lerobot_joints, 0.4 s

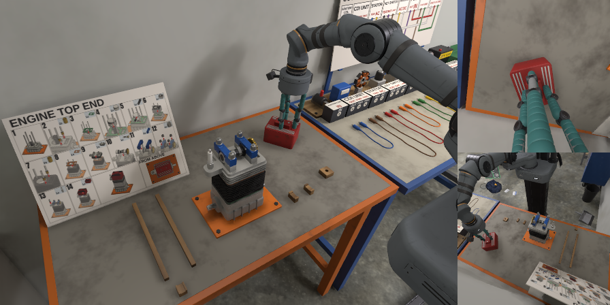R joints 36 -41 68 47 -22 77 99, 690 -45 77, 0 0 -100, -90 43 0, 40. Torso joints 789. Base. Camera 32 593 684, 65 -39 -65, -50 -87 2
{"j1.pos": 35.8, "j2.pos": -41.3, "j3.pos": 68.2, "j4.pos": 46.9, "j5.pos": -21.8, "j6.pos": 76.7, "j7.pos": 99.2, "grip.pos": 32, "t1.pos": 788.8, "forward.pos": 0.0, "left.pos": 0.0, "turn_left.pos": 0.0}

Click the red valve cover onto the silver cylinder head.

{"j1.pos": 36.0, "j2.pos": -41.6, "j3.pos": 67.2, "j4.pos": 47.5, "j5.pos": -22.0, "j6.pos": 77.2, "j7.pos": 99.2, "grip.pos": 24, "t1.pos": 788.8, "forward.pos": 0.0, "left.pos": 0.1, "turn_left.pos": 0.0}
